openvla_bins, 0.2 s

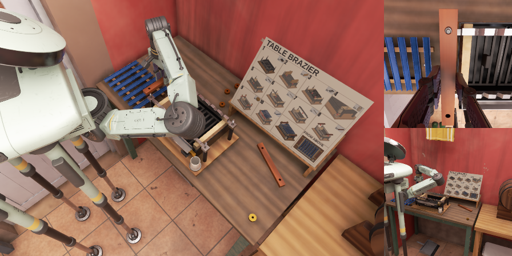R -120 -206 1118, 0 53 84, 68 62 -39, 23. Base. Camera 1022, 0 -54 -84

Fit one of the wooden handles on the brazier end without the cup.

128 129 130 128 128 128 32 128 128 128
